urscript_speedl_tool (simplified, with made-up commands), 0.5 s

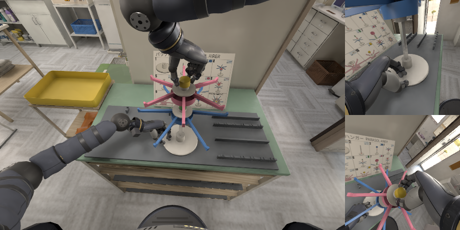R 36 260 347, 0 100 1, 87 0 50, 31, tips 15 22 124, 24 67 126, 5 68 125, -11 43 56, -22 42 51. L -31 588 331, 44 85 -28, -74 18 -65, 14, tips 16 -31 124, 23 -59 125, 6 -59 124, -10 -41 61, -22 -40 55. Base. Head 0 51. Camera 628, 0 78 63, 100 0 0

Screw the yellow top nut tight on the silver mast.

right: speedl(in_tool([0.000, 0.000, 0.000, 0.00, 0.00, 0.00]), a=5)
right: rq_move(146)
right: set_thumb([0.000, -0.002, 0.001])
right: set_index([0.000, 0.013, 0.001])
right: set_middle([0.003, 0.012, 0.000])
right: set_ring([0.003, -0.010, 0.016])
right: set_little([0.000, -0.004, 0.015])
left: speedl(in_tool([0.000, 0.000, 0.000, 0.00, 0.00, 0.00]), a=5)
left: rq_move(254)
left: set_thumb([0.000, 0.000, 0.000])
left: set_index([0.000, 0.000, 0.000])
left: set_middle([0.000, 0.000, 0.000])
left: set_ring([0.000, 0.000, 0.000])
left: set_little([0.000, 0.000, 0.000])
set_base([0.000, 0.000, 0.000])
set_head([0.00, 0.00])
